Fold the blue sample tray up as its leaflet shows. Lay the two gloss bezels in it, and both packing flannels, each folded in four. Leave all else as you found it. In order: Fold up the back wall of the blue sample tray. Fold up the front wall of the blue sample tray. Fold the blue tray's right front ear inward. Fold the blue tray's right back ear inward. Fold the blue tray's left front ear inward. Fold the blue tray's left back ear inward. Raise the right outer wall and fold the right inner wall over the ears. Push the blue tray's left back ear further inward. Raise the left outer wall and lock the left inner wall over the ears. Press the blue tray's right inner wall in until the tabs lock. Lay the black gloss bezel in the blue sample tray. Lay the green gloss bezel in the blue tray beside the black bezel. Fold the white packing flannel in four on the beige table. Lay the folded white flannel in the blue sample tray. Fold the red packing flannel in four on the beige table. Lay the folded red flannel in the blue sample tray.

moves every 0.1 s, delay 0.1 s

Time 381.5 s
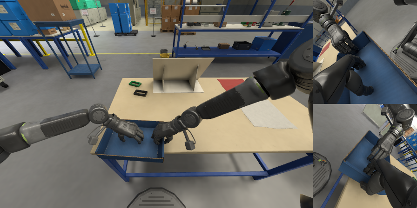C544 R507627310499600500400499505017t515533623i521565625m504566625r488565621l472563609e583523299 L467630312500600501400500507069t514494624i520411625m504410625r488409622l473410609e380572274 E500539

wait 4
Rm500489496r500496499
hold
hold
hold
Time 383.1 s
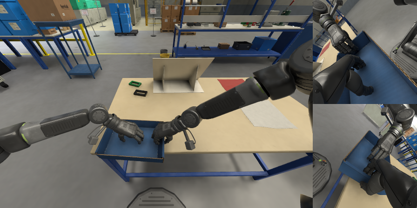C544 R507627310499600500400499505017t515533623i522565625m504565624r488565621l472563609e584523299 L467630312500600501400500507069t514494624i520411625m504410625r488409622l473410609e380572274 E500539

R502501499t504534483
R502500499
Rt504535483i497477491m500488496r500497499
R500499499m500489496r500497500l500497500
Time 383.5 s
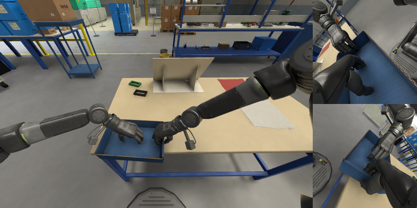C544 R507627309500600500400500506008t516537622i523560624m504561623r488562620l472563609e583523299 L467630312500600501400500507069t514495624i520411625m504410625r488409622l473410609e380572274 E500539

hold
Ri498481492m501491497l500496500
Rr500498500
hold
R498499499t505532483i498481491r500497499
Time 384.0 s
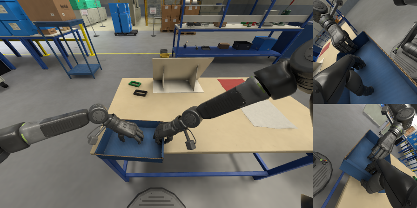C544 R508627309500600500400500506003t515539622i522557624m505558623r488559620l472559609e583523299 L467630312500600501400500507069t514495624i520412625m504411625r488409622l473410609e380572274 E500539

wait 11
R498500500
R498503500
R498506500
R498508499
R498510499
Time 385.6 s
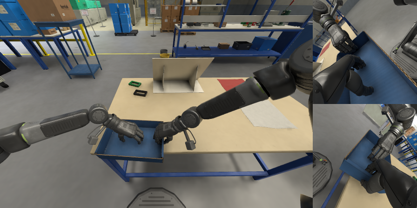C544 R507628310500600500400500505003t515539622i520556624m505557623r488558620l472559609e583523299 L467631312500600501400500507069t514495624i520412625m504411625r488409622l473410609e379572274 E500539

R498511500t506534480i500483492m500494497r500498500
L498510499
R499511499
hold
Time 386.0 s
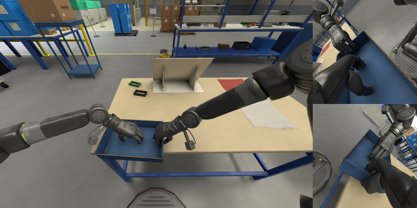C544 R507628310499600501400499506003t516538622i524556624m505557622r488558620l472559609e583523300 L467631312501600501400500507069t514495624i520412625m504411625r488409622l473410609e379573274 E500539

R499511498
hold
R498512498
hold
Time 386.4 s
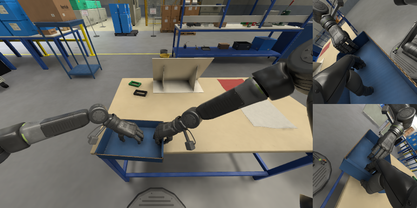C544 R507628310499600501400499506003t516538622i524556623m505557622r488558620l472559609e583523300 L467631312501600501400500507069t514495624i520412625m504411625r488409622l473410609e379573274 E500539

R499512498
hold
R499512498
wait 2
R499509498 L499504499
R500506498 L499497499i501498500
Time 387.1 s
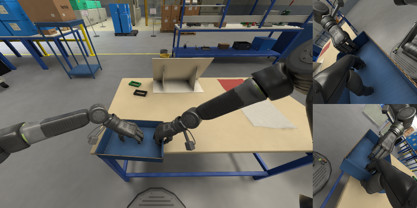C544 R507629310499600501400499506003t516538622i524556623m505557622r488558620l472559609e583524300 L467631312500600501400500507069t514495624i520412625m504411625r488409622l473410609e379573274 E500539

R500503498 L499486499
R500501498 L497474500t500497500i501503500m500503500r500503500l500501500
R500500498r500497499 L492464500t500493500i500504500m500502500r500505500
L486460500t501483499i500509500m500505500r500507500l499503500
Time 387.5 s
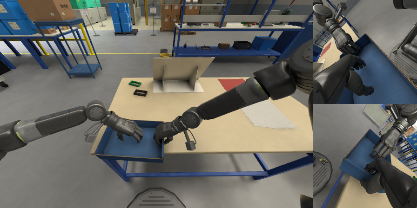C544 R508628309500600500400500506003t516538622i524556624m505557623r488558621l472559609e584523298 L466624311500600500400500507067t515494624i521412625m504412625r488410622l473412610e379571273 E500539

L479461500t500497500i500504500r500503500l499501499
L474465501499499501500t500494500i500505500m500504500r500505500l499502499
L467472501t501486498i500510499m500507499
L462479502t500499500i500504500m500504500r500504500l499497498e486487478
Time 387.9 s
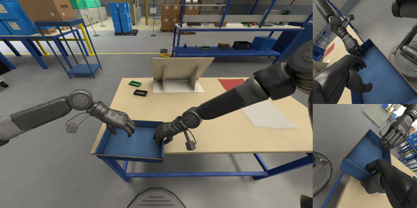C544 R508628309500600500400500506003t516539622i524556624m505557623r488558621l472559609e584523299 L458610312500600500400500507051t515484624i521419625m504416625r488417622l473418611e375565268 E500539

L459490502m500504500r500504500l500501499e486489476
L459501502m500502501l500503500
L463516502
L470526501
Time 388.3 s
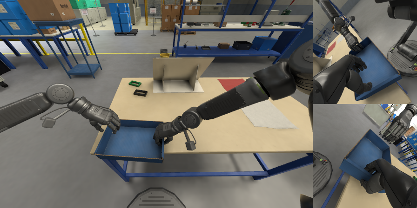C544 R508628309500600500400500506003t516539622i524556624m505557623r488558621l472559609e584523299 L442607313500600500400500506047t515484624i521422625m504422625r488421622l473419609e370561260 E500539

L482529500
L492525500t500497500i500502500m500503500r500503500l500502500
L498525499t500495500m500501500r500504500l500504500
L500526499t501485498i500507499m500504499r500506500l500506500
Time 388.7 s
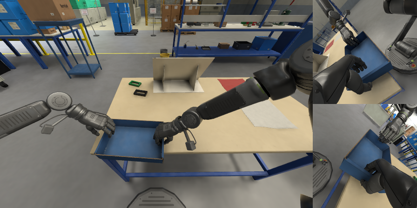C544 R508628309500600500400500506003t516539622i525556624m505557623r488558621l472559609e584523299 L435618313500600499400500506044t515483624i521423625m504423625r488423622l473421609e369563255 E500539

L501524499t500497500i500504500m500505500l500503500
L501518499t500499500i500504500r500504500l500504500
L501510499i500499500m500499500
Lt501487497i500506499m500502499
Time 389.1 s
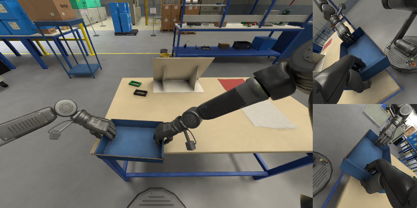C544 R508628309500600500400500506003t516539622i525556624m505557623r488558621l472559609e584523299 L435626313500600500400500506033t515477624i521429625m504428625r488429622l472426609e369566255 E500539

Lt500500501i500501500m500502500
Lt500495499i500503500m500503500
Lt501487497i500507499m500505499
Lt499504501i500499501m500500501
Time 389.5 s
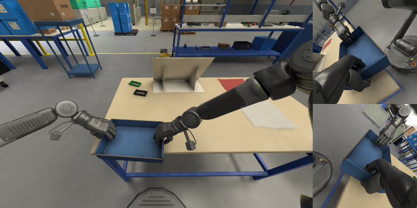C544 R508628309500600500400500506003t516539622i525556624m505557623r488558621l472559609e584523299 L435627313500600500400500506025t516471623i521432625m504430625r488430622l472427609e369566255 E500539

Lt499509502i500497501m500499501
L502499499t499512502
Lt500505500
L502499499t500501500
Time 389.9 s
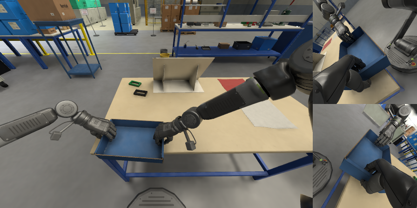C544 R508628309500600500400500506003t516539622i525556624m505557623r488558621l472559609e584523299 L435627313500600500400500506031t515476624i521431625m504430626r488430622l472427609e369566255 E500539

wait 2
Rt504534482m500492497 Lt500495500i500505500m500506500r500505500l500505500
hold
Lt500495500i500505500m500506500r500505500l500505500
Lt500496500i500505500m500506500r500505500l500506500
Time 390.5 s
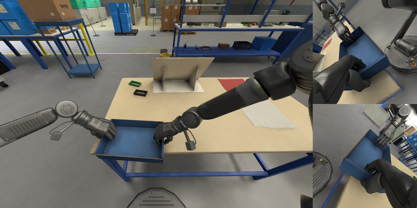C544 R508628309500600500400500505003t516539622i525557624m505557623r488558621l472559609e584523299 L436627313500600500400500506024t515473624i521434625m504435626r488433622l472431609e369566256 E500539

Lt500496500i500505500m500506500r500505500l500506500
Lt500496500i500506500m500506500r500505500l500506500
Lt500496500i500506500m500506500r500505500l500506500
Lt500496500i500506500m500506500r500505500l500506500
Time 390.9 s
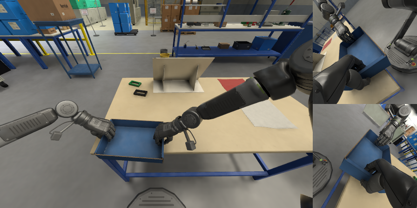C544 R508628309500600500400500506003t516539622i525557624m505558623r488558621l472559609e584523299 L436627313500600500400500506012t515468624i521440626m504442626r488439622l472438609e369566256 E500539

Lt500495500i500506500m500501499r500505500l500506500
Lt500493498i500505498m500504498r500507500l500506500
Lt502476490i499512494m500508496r500507500
Lt505462480i498519490m501512494r500506497l501503499
